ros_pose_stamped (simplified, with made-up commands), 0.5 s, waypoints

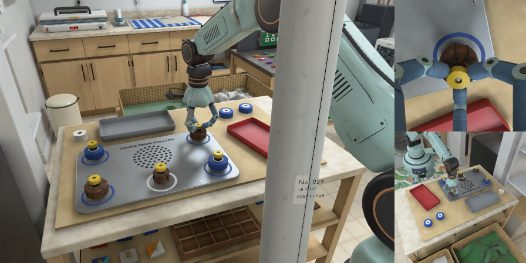R 514 285 61, -1 0 -100, 84 -54 0, 24, tips 0 -23 132, 16 9 132, -16 9 132. Base. Camera -303 317 524, 86 -3 -50, -4 -100 0
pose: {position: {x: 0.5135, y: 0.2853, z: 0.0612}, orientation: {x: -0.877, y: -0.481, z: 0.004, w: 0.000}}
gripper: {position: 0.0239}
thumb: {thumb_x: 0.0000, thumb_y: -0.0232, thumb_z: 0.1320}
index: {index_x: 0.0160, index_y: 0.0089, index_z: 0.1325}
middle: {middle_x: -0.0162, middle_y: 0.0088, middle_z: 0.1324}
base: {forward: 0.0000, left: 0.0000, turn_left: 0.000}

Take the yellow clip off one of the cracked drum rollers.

pose: {position: {x: 0.5132, y: 0.2860, z: 0.0685}, orientation: {x: -0.877, y: -0.481, z: 0.004, w: 0.000}}
gripper: {position: 0.0055}
thumb: {thumb_x: 0.0000, thumb_y: -0.0074, thumb_z: 0.1228}
index: {index_x: -0.0033, index_y: -0.0021, index_z: 0.1161}
middle: {middle_x: 0.0042, middle_y: -0.0023, middle_z: 0.1161}
base: {forward: -0.0001, left: 0.0000, turn_left: 0.000}
